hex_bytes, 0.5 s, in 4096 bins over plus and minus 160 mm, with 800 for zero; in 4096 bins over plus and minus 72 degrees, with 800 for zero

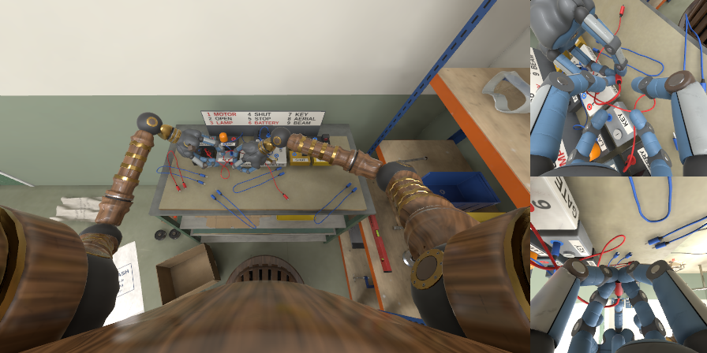R -137 772 507, -71 71 1, -51 -50 -70, 8, tips 0 -13 174, 11 -1 173, 4 15 176, -16 -4 176. L -219 703 508, 70 71 0, 0 0 -100, 58, tips 0 39 179, 39 0 179, 0 -38 179, -39 0 179. Base. Head 0 60. Camera 919, 0 87 50, 100 0 0

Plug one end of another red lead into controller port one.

800800800800800800FFF8008008008008008008008008008008008007EB80195B7D78377FEB46800800800800800800800800800800800800800800800800800
